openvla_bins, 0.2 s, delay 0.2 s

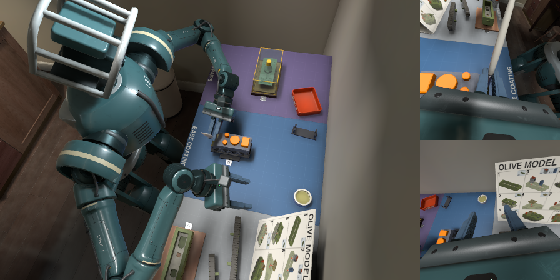R 97 147 806, 82 27 50, 0 87 -49, 60. L 8 -12 1085, -28 95 14, -91 -31 28, 10. Base. Camera 1849, -9 -49 -87

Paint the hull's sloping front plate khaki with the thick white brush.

128 128 128 128 128 128 140 127 130 127 128 128 128 0 128 128 128
